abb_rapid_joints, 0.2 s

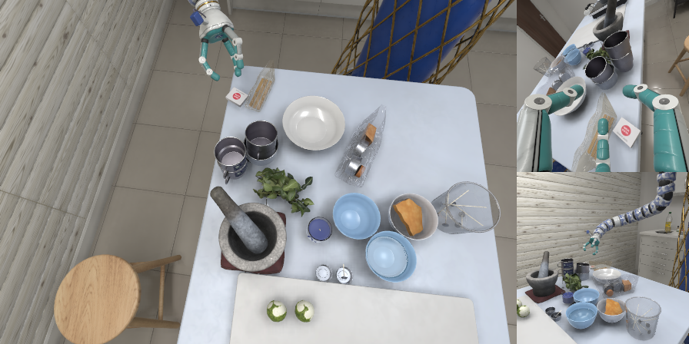R joints -32 -3 35 16 144 -21 55, 642 -93 149, 23 86 -45, 38 -50 -78, 66, tips 0 -41 147, 35 21 146, -35 21 147. Torso joints 732. Camera 884 370 761, -19 -29 -94, -80 60 -2
MoveAbsJ [-32.0,-2.9,35.4,16.3,143.7,-21.0,55.3], vmax, fine, tool0;
g_MoveTo 65.8;
Set_thumb [0.0,-40.6,146.7];
Set_index [35.4,21.0,146.5];
Set_middle [-35.3,20.9,146.5];
Set_torso [731.5];

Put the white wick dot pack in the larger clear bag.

MoveAbsJ [-37.7,-0.3,35.3,12.1,136.2,-27.2,61.2], vmax, fine, tool0;
g_MoveTo 66.1;
Set_thumb [0.0,-40.4,146.2];
Set_index [35.1,20.5,146.4];
Set_torso [732.9];
